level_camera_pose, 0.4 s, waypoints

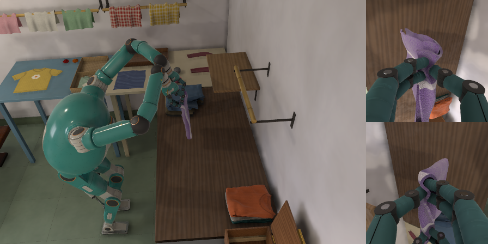R -65 1039 1309, 43 90 2, -90 43 -7, 0, tips 0 -8 145, 12 4 147, -12 4 147. L -63 1055 1435, 42 91 2, 91 -42 6, 1, tips 0 11 144, 12 -5 146, -12 -9 145. Base. Camera 2170, -3 67 74, 100 5 0
R484760577543590502410543493000t500500500i500500500m500500500 L484764609542591502591458506001t500500500i500500500m500500500 B500500500

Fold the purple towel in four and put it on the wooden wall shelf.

R484759577543590502410543494000t500518491i500485493m500484492 L484764609542591502591458506000t500488494i500513494m500507497
